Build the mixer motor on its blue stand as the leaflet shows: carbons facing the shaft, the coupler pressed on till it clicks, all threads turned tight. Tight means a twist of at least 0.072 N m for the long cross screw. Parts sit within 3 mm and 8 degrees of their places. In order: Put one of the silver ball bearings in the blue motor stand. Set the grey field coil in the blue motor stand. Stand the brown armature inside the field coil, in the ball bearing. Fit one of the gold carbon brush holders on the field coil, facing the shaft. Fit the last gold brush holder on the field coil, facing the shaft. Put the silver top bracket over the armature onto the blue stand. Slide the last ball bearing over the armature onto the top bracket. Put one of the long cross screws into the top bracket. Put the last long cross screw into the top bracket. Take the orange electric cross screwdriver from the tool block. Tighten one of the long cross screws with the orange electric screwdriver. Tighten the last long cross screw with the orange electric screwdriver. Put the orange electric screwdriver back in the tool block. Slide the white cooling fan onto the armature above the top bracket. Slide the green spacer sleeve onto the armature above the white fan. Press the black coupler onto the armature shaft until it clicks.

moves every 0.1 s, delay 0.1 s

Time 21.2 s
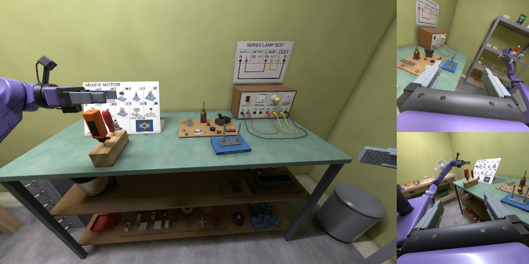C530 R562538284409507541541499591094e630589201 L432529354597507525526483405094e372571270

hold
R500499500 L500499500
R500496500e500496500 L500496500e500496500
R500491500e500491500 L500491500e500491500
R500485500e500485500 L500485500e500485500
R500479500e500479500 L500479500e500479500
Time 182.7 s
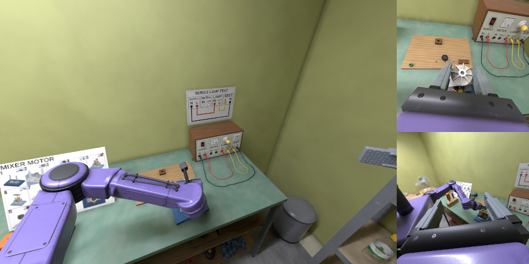C530 R562538284409507541541499591094e630589200 L486626357486557581599500516051e412577312

L500506500
L500507500
L500508500
L500508500
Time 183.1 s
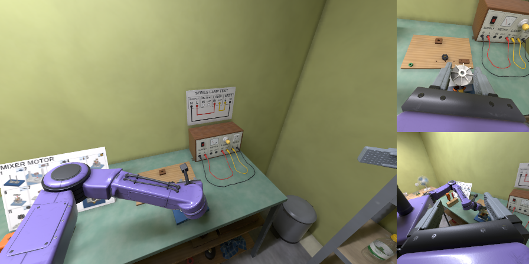C530 R562538284409507541541499591094e630589200 L486628357486557581599501517051e412577313

L500507500
L500507500
L500507500
L500507500
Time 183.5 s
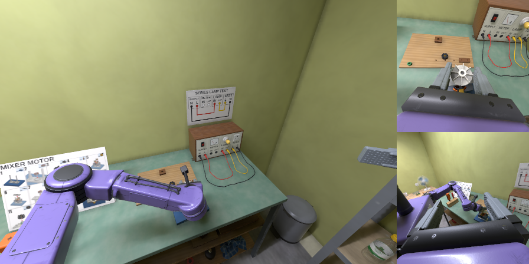C530 R562538284409507541541499591094e630589200 L486630357486557581599501516051e413578313

L500507500
L500507500
L500507500
L499507500
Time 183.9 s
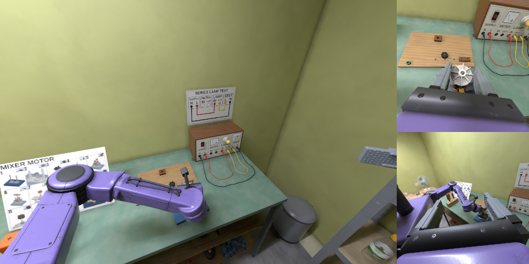C530 R562538284409507541541499591094e630589200 L486633357486557581599501516051e413580313

L499508500
L499508500
L500508500
L500507500
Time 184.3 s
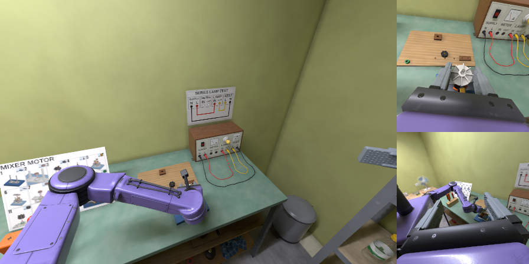C530 R562538284409507541541499591094e630589200 L486635357486557581599501517051e413581313

hold
L500500500500500500500
L500500500499500500500
hold
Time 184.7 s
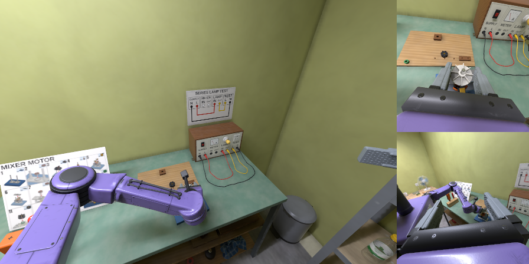C530 R562538284409507541541499591094e630589200 L486635358486556581599501516051e413581313

hold
hold
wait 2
L500500500500500500514
hold
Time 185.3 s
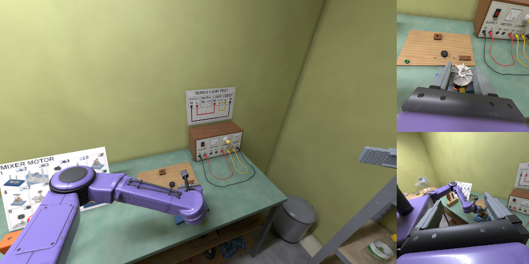C530 R562538284409507541541499591094e630589200 L486635357486557581599501516051e413581313

hold
hold
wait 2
L500487500
L498474500
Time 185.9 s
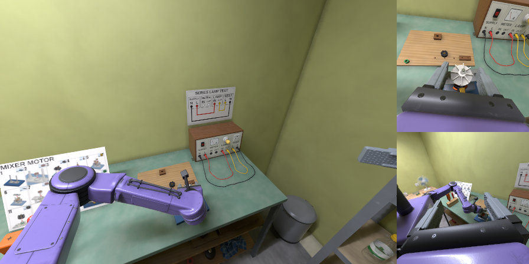C530 R562538284409507541541499591094e630589200 L486635357486557581599501516065e413580313

L490462501
L478462502500501500500
L462479504500502500500
L448501506500503500497
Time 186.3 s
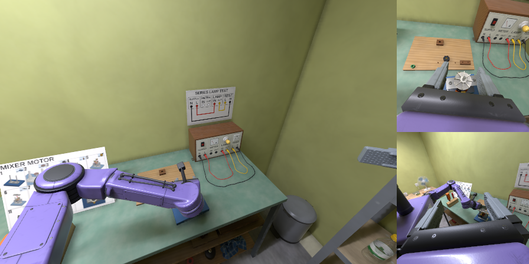C530 R562538284409507540541499591094e629589200 L481624358487557581599501515065e405576310

L439518507500503500500
L435526507500504500496
L434528506500504500500
L434529506500504500495
